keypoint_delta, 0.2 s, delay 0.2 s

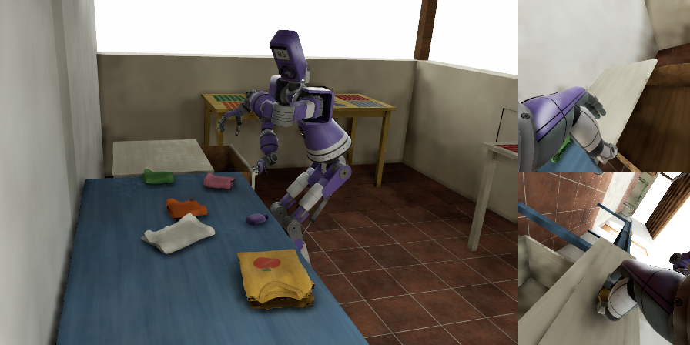R -43 881 2559, -96 10 -28, 28 1 -96, 8, tips 16 36 123, 21 58 124, 5 60 123, -13 58 122. L -121 577 2311, -13 99 4, 94 13 -30, 60, tips 15 -9 124, 21 -84 126, 4 -84 125, -12 -85 122. Base. Camera 1560, 1 32 95, 100 -5 0

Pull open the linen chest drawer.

R518498502502502492497502507t503528487i499485494m500493497r500500500 L501500500504500498496499501t500500500i500500500m500500500r500500500 B500500500
